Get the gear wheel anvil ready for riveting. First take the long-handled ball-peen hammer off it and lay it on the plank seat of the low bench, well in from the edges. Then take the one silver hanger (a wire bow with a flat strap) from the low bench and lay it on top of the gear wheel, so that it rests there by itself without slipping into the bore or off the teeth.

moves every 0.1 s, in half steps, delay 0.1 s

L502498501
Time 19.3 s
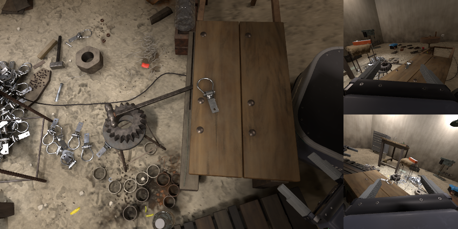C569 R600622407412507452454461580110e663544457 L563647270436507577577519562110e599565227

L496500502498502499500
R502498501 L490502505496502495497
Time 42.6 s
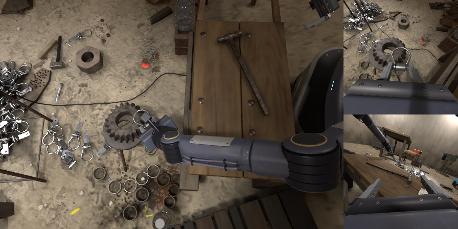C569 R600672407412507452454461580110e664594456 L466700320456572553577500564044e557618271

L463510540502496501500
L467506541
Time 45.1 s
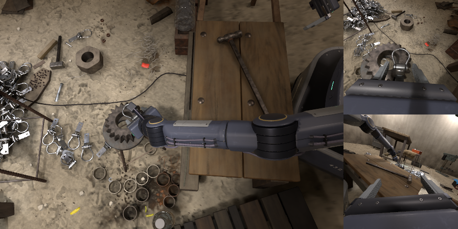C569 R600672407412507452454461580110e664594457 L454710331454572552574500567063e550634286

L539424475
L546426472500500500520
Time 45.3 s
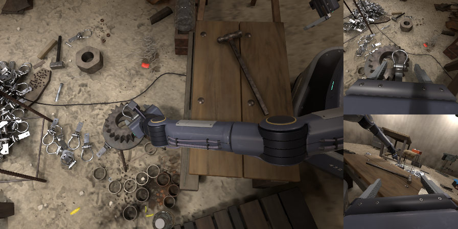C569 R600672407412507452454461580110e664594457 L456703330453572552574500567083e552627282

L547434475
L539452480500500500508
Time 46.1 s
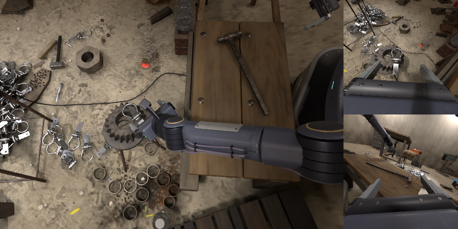C569 R600672407412507452454461580110e663594457 L467687323453572552574500567110e560607272

hold
hold
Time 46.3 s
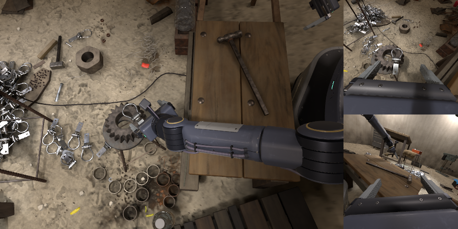C569 R600672407412507452454461580110e663594457 L467687323453572552574500567110e560607272

hold
hold
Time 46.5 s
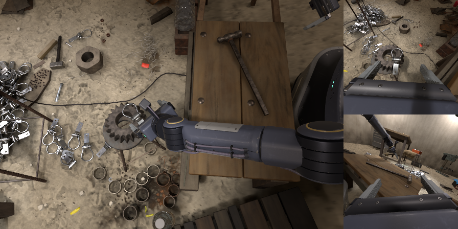C569 R600672407412507452454461580110e663594457 L467687323453572552574500567110e560607272

hold
hold
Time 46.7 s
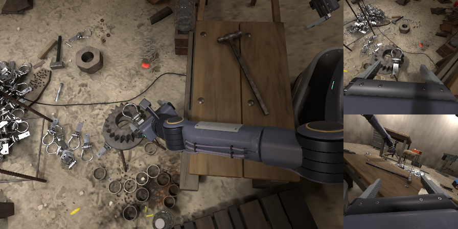C569 R600672407412507452454461580110e663594457 L467687323453572552574500567110e560607272

done
